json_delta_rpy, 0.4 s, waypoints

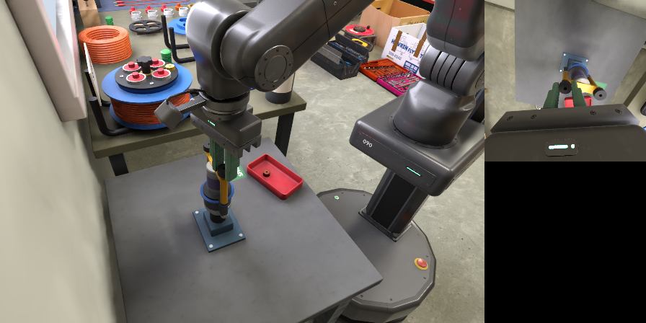R 607 -112 909, 0 0 -100, 9 -100 0, 23. Base. Camera 818 179 1265, -47 -55 -69, -78 62 4

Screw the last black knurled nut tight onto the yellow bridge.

{"arm": {"position": {"x": -0.1, "y": -0.2, "z": 0.5}, "rotation": {"roll": 0.0, "pitch": 0.1, "yaw": -51.2}, "grip": 0.00}, "base": {"forward": 0.1, "left": 0.0, "turn_left": 0.0}}
